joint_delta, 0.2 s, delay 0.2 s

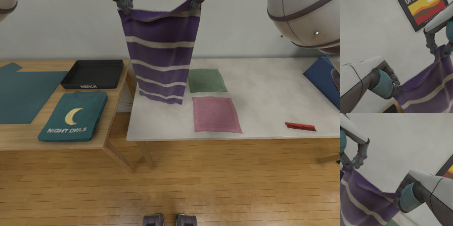R joints 102 41 -51 128 44 -94 58, 679 -68 501, 41 8 -91, 89 16 42, 0, tips 19 52 151, 26 68 154, 6 67 153. L joints 114 54 -64 130 51 -82 63, 676 132 506, 43 -7 -90, -89 15 -43, 0, tips 19 -51 152, 28 -70 155, 5 -66 154. Torso joints 473. Base. Head 0 54. Camera 192 0 624, 58 0 -81, 0 -100 0

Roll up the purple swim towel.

R530499505491506501495500t507531485i503478490m500490495 L521493517489508494492500t507467484i501526488m501511495 T499 B500500500 E500501
